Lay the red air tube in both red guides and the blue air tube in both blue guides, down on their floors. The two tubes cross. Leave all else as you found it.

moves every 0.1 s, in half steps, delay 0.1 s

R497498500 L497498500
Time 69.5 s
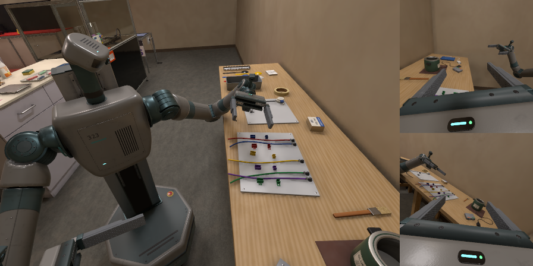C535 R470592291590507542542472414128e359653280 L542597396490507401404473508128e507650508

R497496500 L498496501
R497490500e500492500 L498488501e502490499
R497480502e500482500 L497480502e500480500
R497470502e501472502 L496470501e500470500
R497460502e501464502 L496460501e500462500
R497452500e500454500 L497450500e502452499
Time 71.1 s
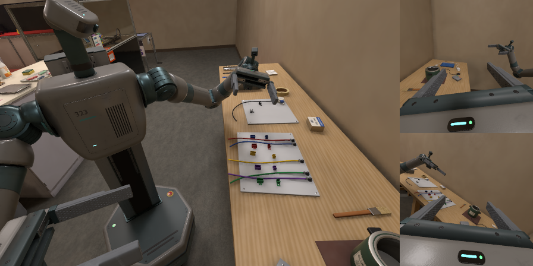C535 R470564291590507542542472414128e359625279 L542570396490507401404472508128e508622508

R496446501e502448499 L497444502e502448499
R498446501e502448499 L498446501e502448499
R498448501e500450500 L498450501e500450500
R497448500e501450502 L497448500e502448499
R496446501e501450502 L496446501e502448499
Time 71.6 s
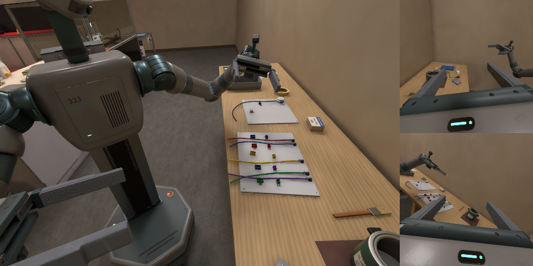C535 R470553292590507542542472414128e359614279 L542558396490507401404472508128e508611508

R496448501e501450502 L496446501e500448500
R497448502e500450500 L496448501e500448500
R497448502e500450500 L497448502e500448500
R497448500e500450500 L498448501e502448499
R497446500e502448499 L498446501e502448499
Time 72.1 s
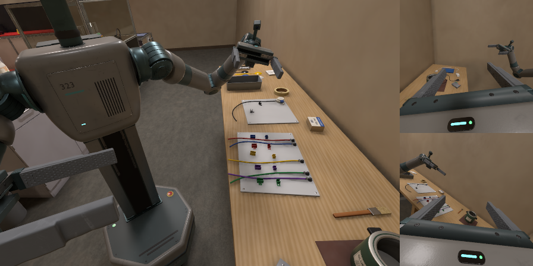C535 R470541292590507542542472414128e359602279 L542547396490507401404472508128e508600508

R497448500e501450502 L497448500e502448499
R496446501e500450500 L496446501e502448499
R496446501e500450500 L496446501e502448499
R496448501e500450500 L496446501e502448499
R497450502e501450502 L496448501e500448500
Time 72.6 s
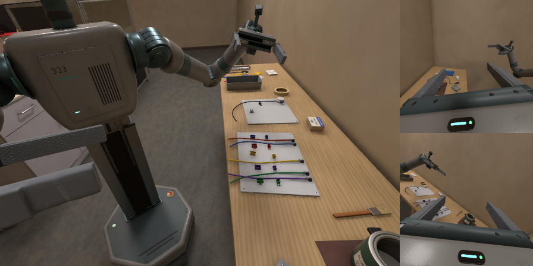C535 R470530291590507542542472414128e359591279 L542535396490507401404472508128e508588508

R497454502e500454503 L496452501e497450500
R497460502e499458506 L496458501e494456499
R496468501e498468504 L497468502e496466498
R496478501e500480503 L498478501e499478498
hold
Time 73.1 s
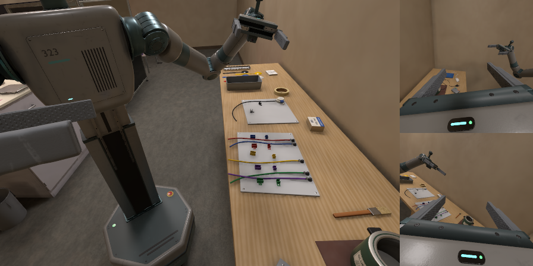C535 R470521292590507542542472414128e359582280 L542527396490507401404472508128e507580508

L497494500
hold
hold
L506494474495498506460
L519494444489496515460
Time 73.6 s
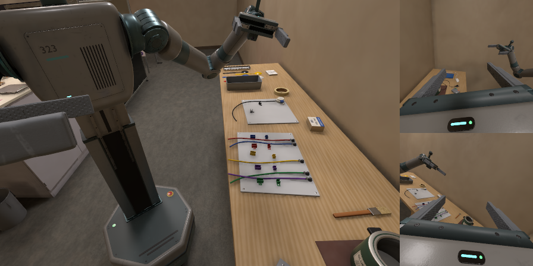C535 R470520292590507542542472414128e359582280 L542526395490506401404472508111e507579508

R497498500 L535496411482494523475
L547498393478492528500
L556504386475488530500e547500459
L560512391473484531500
L563532409475478530500
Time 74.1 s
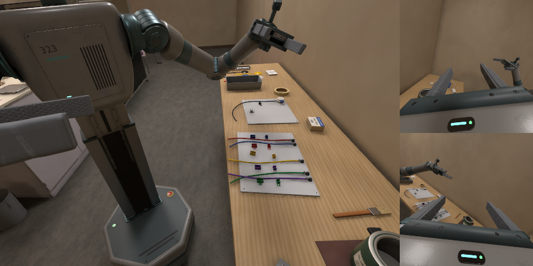C535 R470521291590507542542472414128e359582280 L554527372497488401412454508086e517580500

L561550434479472525500
L554576476487464519500
L542594514495460513500
L525590539501462509500
L513572545506470505500
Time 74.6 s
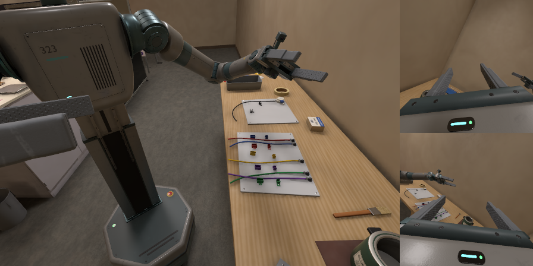C535 R470521291590507542542472414128e359582280 L565543367524481405419442492086e510582503

L503558542508478501500e505380583
L501560543511480502500e511374571
L500568549514476502500e501396556
L501576556518474504500e489420547
L499588567521470505500e473446541
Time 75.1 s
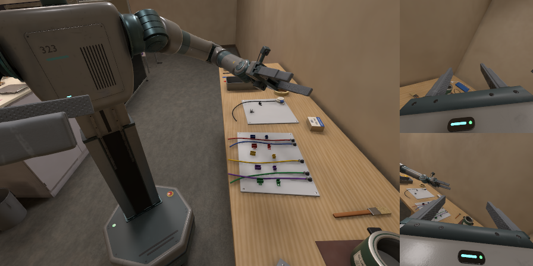C535 R470521291590507542542472414128e359582280 L566558377541490409424442472086e509559518

L495596575523468505500e463462538
L493602579528466505500e458476535
L490604579529466506500e457490529
L489602577532468507500e456502521
L487602575533468508500e454514518
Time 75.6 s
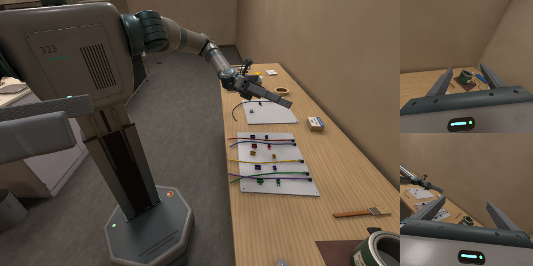C535 R470520292590507542542472414128e359582280 L565581394563509423437448443086e499555526

L485598572534470510500e454526511
L486598569534470510500e453536506
L483594566534472510500e456542500
L482594564536472509500e464546494
L481592563536474509500e481536491
